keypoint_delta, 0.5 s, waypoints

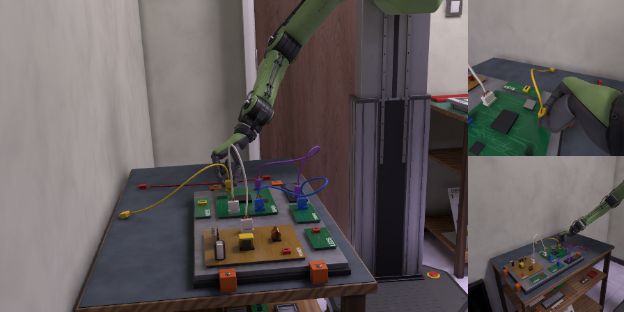R -36 432 1286, 7 87 -49, -99 1 -11, 4, tips 17 34 124, 16 61 125, 7 45 63, -10 43 56. Base. Camera 1271, -1 27 96, 100 5 0

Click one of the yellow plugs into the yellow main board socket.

R499511500496502505505502506t504541478i507461477m500500500r500500500 B500500500
